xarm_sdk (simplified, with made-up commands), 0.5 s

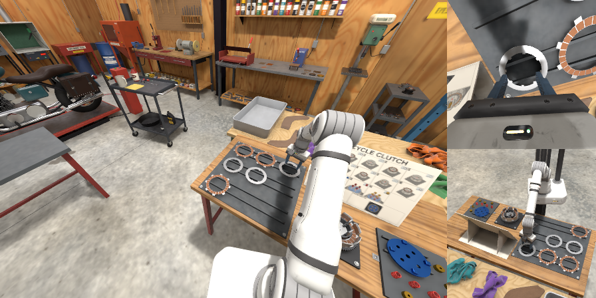R 669 -144 907, 0 -1 -100, 60 80 -1, 61. Base. Camera 6 164 1584, 73 12 -68, 17 -99 0
arm.set_servo_cartesian([668.7, -144.1, 907.2, -179.7, 0.1, 142.8])
arm.set_gripper_position(470)
base.move(0.0, 0.0, 0.0)

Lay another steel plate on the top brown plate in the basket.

arm.set_servo_cartesian([673.1, -142.2, 876.4, -179.7, 0.1, 142.8])
base.move(0.1, 0.0, 0.0)
